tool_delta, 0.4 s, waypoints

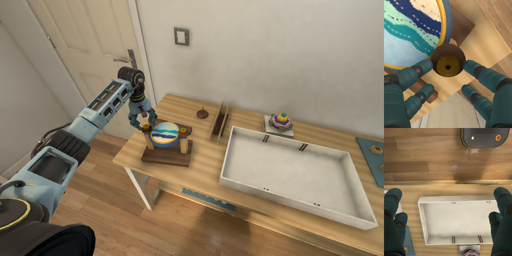R 425 311 35, 0 100 0, -94 0 34, 112, tips 19 -66 131, 19 66 131, -19 66 131, -19 -66 131. L -210 502 517, 0 100 0, -89 0 -45, 37, tips 19 27 131, 19 -27 131, -19 -27 131, -19 27 131. Base. Head 20 46. Camera 682, 0 72 70, 100 0 0

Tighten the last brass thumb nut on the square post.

R500500500 L501508500499499449473t500492499i500510498m500509498r500492499 B500500500 E500500
